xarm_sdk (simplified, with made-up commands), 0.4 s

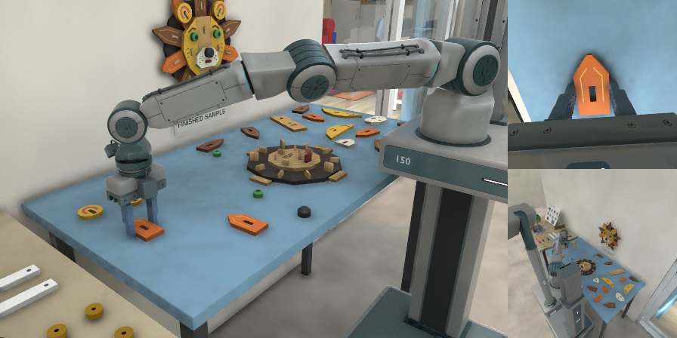R 647 -421 834, 0 0 -100, -100 1 0, 45. Base. Camera 1118 275 1302, -71 -59 -39, -64 77 -1
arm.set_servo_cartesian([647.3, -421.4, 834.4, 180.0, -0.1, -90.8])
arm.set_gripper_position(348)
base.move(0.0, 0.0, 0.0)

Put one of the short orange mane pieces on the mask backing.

arm.set_servo_cartesian([643.5, -421.0, 855.8, 180.0, -0.1, -89.9])
arm.set_gripper_position(270)
